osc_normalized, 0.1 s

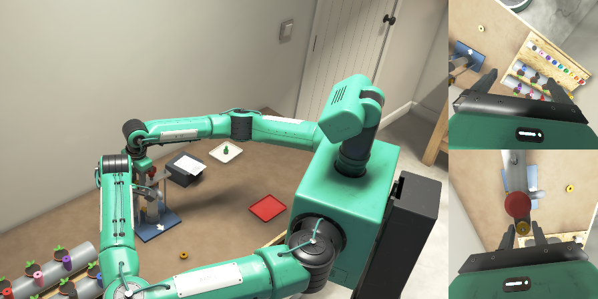R 717 -42 231, 0 0 -100, -94 34 0, 37. L 585 242 350, 0 0 -100, 0 100 0, 110. Base. Camera 14 989 1346, 28 -74 -61, -91 -41 7

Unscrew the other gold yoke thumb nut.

[0.000, 0.000, 0.000, 0.000, 0.000, 0.000, 0.32, 0.000, 0.000, 0.000, 0.000, 0.000, 0.000, -1.00, 0.000, 0.000, 0.000]
